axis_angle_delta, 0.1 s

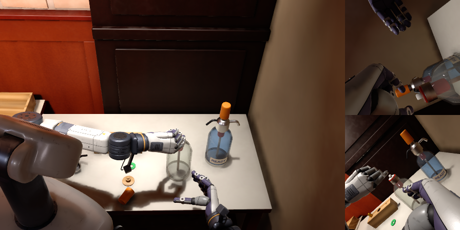R 450 -168 950, 9 98 -17, 100 -9 0, 96, tips 15 -12 123, 21 106 124, 4 106 125, -13 107 122, -28 104 102. L 597 -61 1000, 96 -7 -26, 6 100 -3, 16, tips 15 -24 124, 15 -68 125, 7 -44 68, -10 -41 63, -21 -39 57. Base. Camera -170 -382 1884, 66 30 -69, 44 -90 4

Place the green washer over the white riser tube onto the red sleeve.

right position: 0.0 0.0 0.0; thumb: 0.0 0.0 0.0
left position: -0.3 0.0 0.4; rotation: 0.00 0.85 0.53 0.1; gripper: 1.6; thumb: 0.0 0.0 0.0; index: 0.0 0.0 0.0; middle: 0.0 0.0 0.2; ring: 0.0 0.0 0.2; little: 0.0 0.0 0.2
